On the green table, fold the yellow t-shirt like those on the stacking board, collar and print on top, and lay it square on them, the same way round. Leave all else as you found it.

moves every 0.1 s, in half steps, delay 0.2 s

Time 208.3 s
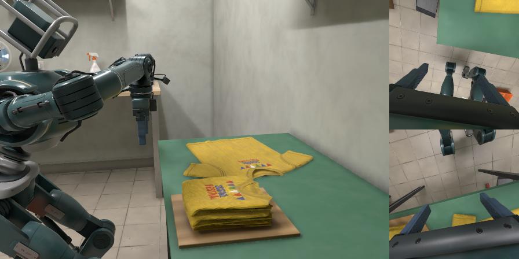C514 R461568487500600500491500600110e440524415 L452568563500600499510499401110e417524629

hold
B505499500
B516496500
B531493500
B544491500
B552489501
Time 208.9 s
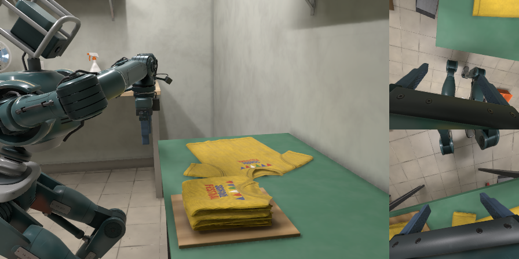C514 R470568485500600500491500600110e447524414 L462568562500600499510499401110e424524628

B553489501
B547490500
B536492500
B522495500
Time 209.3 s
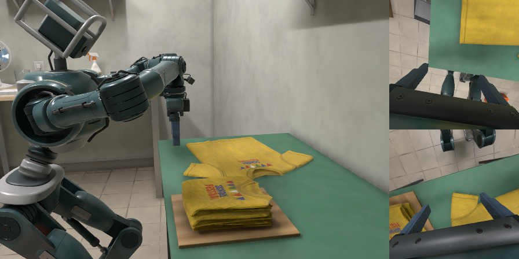C514 R491568483500600500491500600110e470524411 L482568560500600499510499401110e446524625

hold
hold
hold
hold
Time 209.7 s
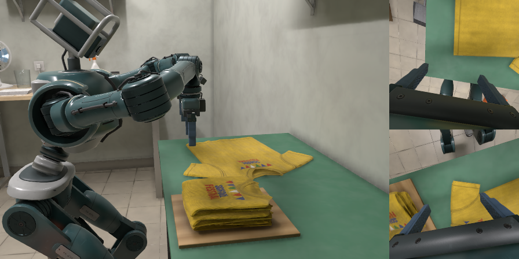C514 R496568483500600500491500600110e476524411 L488568559500600499510499401110e452524625

hold
hold
R512508500500514500495 L506508500500514500495
R526518499500528500489 L514518501500528500489
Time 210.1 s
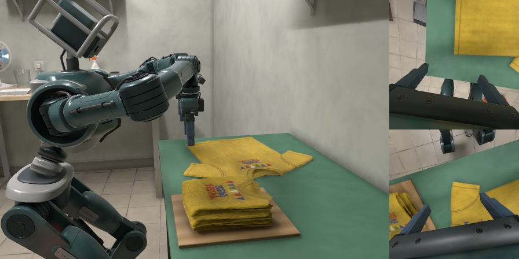C514 R496568483500600500492500600110e475524411 L488568559500600499509499400110e452524625

R532522499500532500500 L518520501500532500500
R530520499500532500493 L518520501500532500495
R530518497500532500500 L516520499500534500500
R530520497500532500495 L518520501500532500494
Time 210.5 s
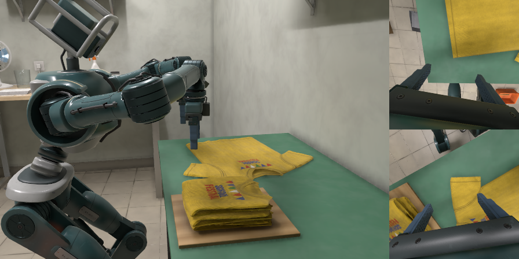C514 R503573482500600500517500599093e476525412 L492573560500600499484499401094e454527624

R530520499500532500500 L518518501500532500500
R530518499500532500494 L516518501500532500495
R530518499500532500500 L516520501500532500500
R530520499500532500495 L516520501500532500494
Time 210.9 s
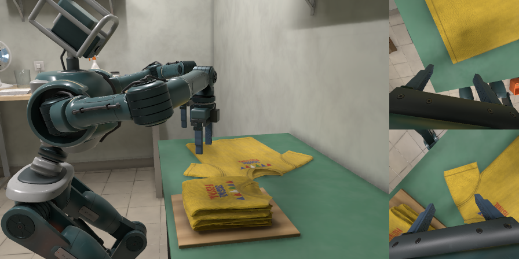C514 R509576482499600500538500593082e478527413 L495576560500600500463499407083e455530623

R530520497500532498500 L516520501500532500500e506502494
R530520497500532498495e504500508 L518520501500532500495e506504496
R530520499500532500500 L518518501500532498500
R530518499500532500494 L516520501500532498494
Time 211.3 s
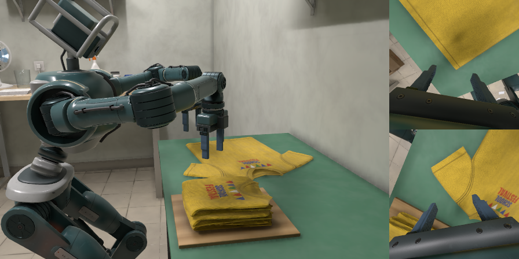C514 R516581481500600500559500580072e479529415 L499581560500600500441500419072e457532622

R530520499500532500500 L516520501500532500500
R530520499500532500495 L516520499500532500495
R530520499500532500500 L518520499500532500500
R530518497500532498494 L516520501500532500494
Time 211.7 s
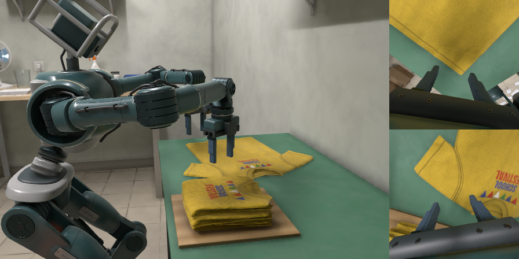C514 R522585481499600500577500563061e481530418 L502585561500600500423500436061e458535621

R530520499500532498500 L516520501500532500500
R530520499500530500495 L518518501500532500495
R530520499500530500500 L518520501500532500500
R528518499500530500500 L516518501500530498500
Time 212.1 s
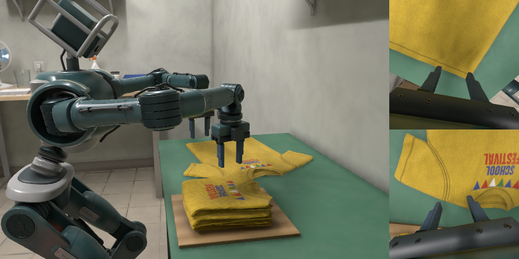C514 R529590480500600500590500543050e483532421 L506590561500600500410500457050e460537620

R516512499500518500500 L508510500500518498500
L502504500500506500500
hold
R500498500
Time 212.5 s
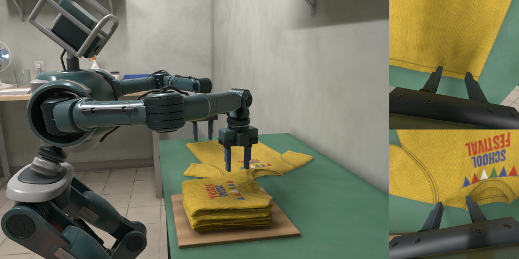C514 R533592480500600500596500529050e484534423 L508592561500600500404500471050e460539619

hold
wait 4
R498504498500502500500 L500504500
R498510498 L500510502e498496502
R498512496 L500512502
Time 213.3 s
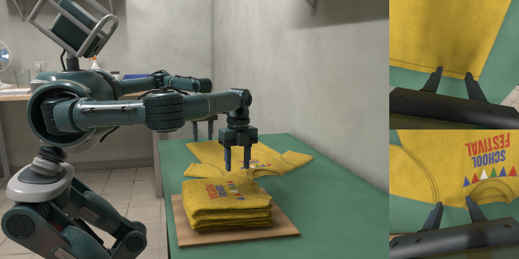C514 R533592480500600500596500529050e484534423 L508592561500600500404500471050e460539619

R500512496 L502510500
R500512496 L502510500
R498510498 L500510502
R498506498
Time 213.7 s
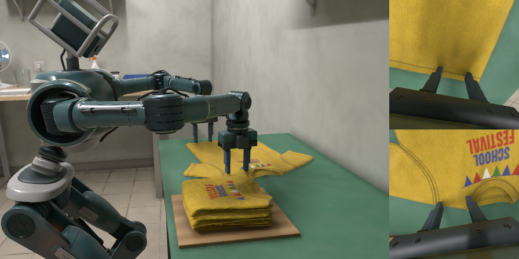C514 R532595479500600500596500529050e484535422 L509595561500600500404500471050e460539619

hold
L500500500
hold
hold
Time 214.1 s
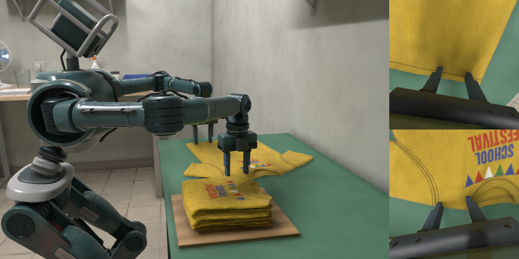C514 R532596479500600500596500529050e484535422 L508596562500600500404500471050e460539619

R500502500 L500504500
R500506500 L500506500
R500508500 L502506500
R500506500 L502506500
R500506502 L500506500
R500508502 L498506500
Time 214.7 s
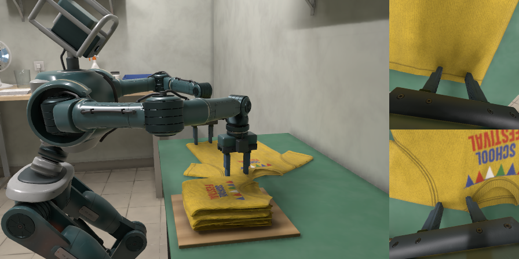C514 R532597479500600500596500529050e484536422 L509597562500600500404500471050e460540619

R500508500 L500508500
hold
hold
hold
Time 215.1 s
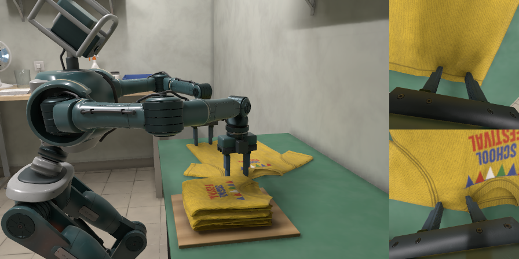C514 R532598479500600500596500529050e484536422 L509598562501600500404501471050e460540619

hold
L500508500
hold
hold
R500508500500500502494 L500508500500500502495
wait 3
R500508498500500500495 L500506500500500500495
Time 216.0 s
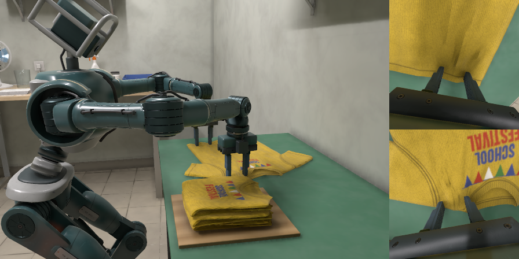C514 R532598479500600500596500529044e484536422 L509598562500600500404500471045e460540619

hold
L500508500
R500508498498500502500
R500508498498500502495 L498508500500500502494
hold
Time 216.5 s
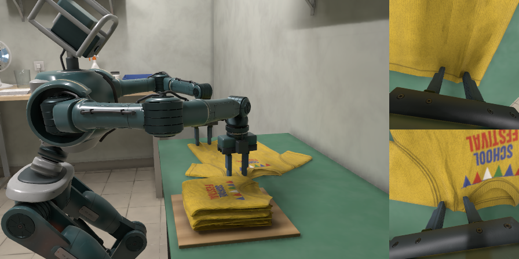C514 R532598479501600501596499529040e484536422 L509598562500600500404501471041e460540619

L500506500
R498508498 L500508500
R498508498498500502495 L500508500500500500495
hold
hold
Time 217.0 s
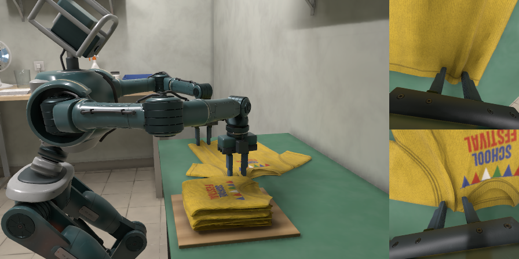C514 R532598479501600500596499529031e484536422 L509597561500600500404500471031e460540619

R500508498500500500500
R500508498500500500495 L500506500500500502495
hold
L500508500
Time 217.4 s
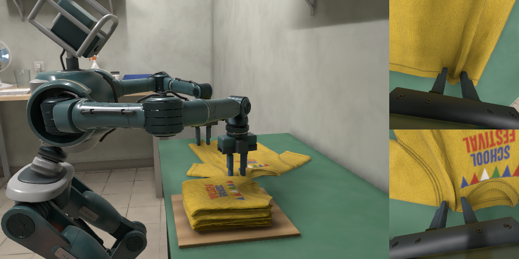C514 R532598479501600501596499529026e484536422 L509597561500600500404500471026e460540619

hold
R500508500498500502494 L500508500500500500495
hold
R498508498
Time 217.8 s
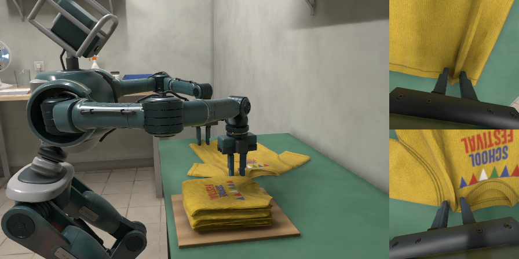C514 R532598479501600500596499529019e484536422 L509597561500600500404500471020e460540619

hold
R500508498500500502495 L498508502500500502495
hold
hold
L500508500500500500500
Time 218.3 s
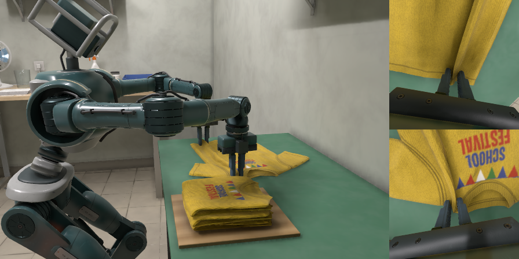C514 R532598479500600500596500529014e484536422 L509597561500600500404500471015e460540619

R498508498500500500496 L500508500500500500495
hold
R500508498498500502497
hold
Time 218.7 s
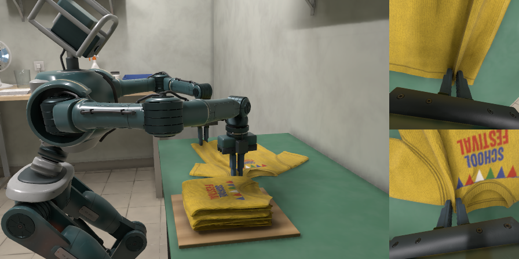C514 R532598479501600501596499529011e484536421 L509597561501600500404501471011e460540619

R500508498498500502504
hold
hold
R500508500500500500500
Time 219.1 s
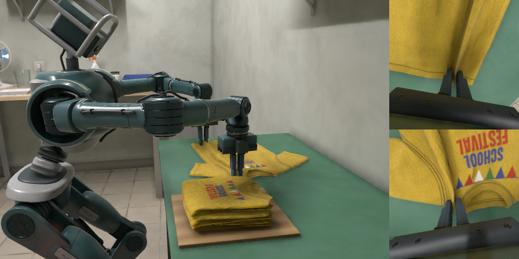C514 R532598479500600500596500529010e484536422 L509597561501600500404501471011e460540619

hold
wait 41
R500508498500500502497 L500508502500500502497
hold
hold
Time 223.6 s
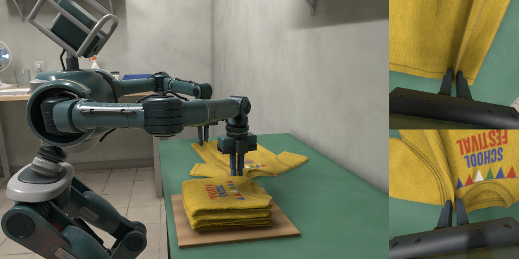C514 R532598479501600500596499529010e484536422 L509597561501600500404501471011e460540619

L498508500
L498508500500500500495
hold
hold
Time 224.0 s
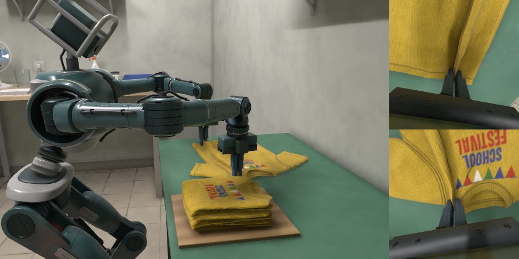C514 R532598479500600501596499529005e484536422 L509597561501600500404501471004e460540619

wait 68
R498502500 L498500500
R498494500498500500500 L496492500
R498486500 L496484500
R496478500500498500495 L494478500500498500500
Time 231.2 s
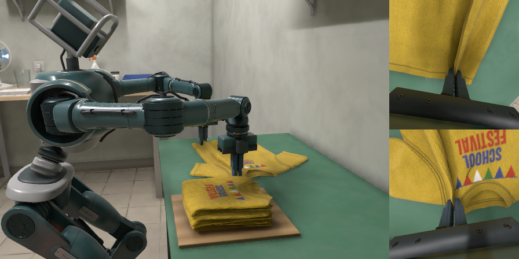C514 R532597479500600500596500529005e484536422 L508597561500600500404500471004e460540619

R496476500 L494476500
R498476500500498498500 L496476500
R498474500 L496474500502500500500
R496472500 L494474500502500498500
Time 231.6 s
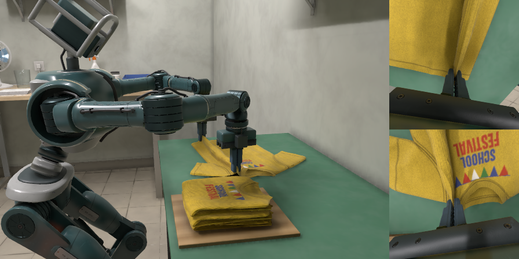C514 R531592479501600500595499530004e483533421 L507592561500600500405500470004e460538620

R496470500500500498500 L492470498
R496468500502498496500 L492468500502498496500
R496462500502498496500 L492464500502496496500
R496460500502498496500 L490460498502498496500
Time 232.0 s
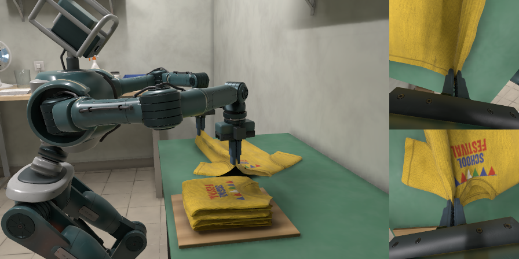C514 R531585480503600501595497531004e482531420 L506585561502600501405503469004e459535620

R494456500502498496500 L488456500502498496500
R492454500502498496500 L488452500502498494500
R492450500502498496500 L486450499502498496500
R494448500500498496500 L486448499502498496500e494468498
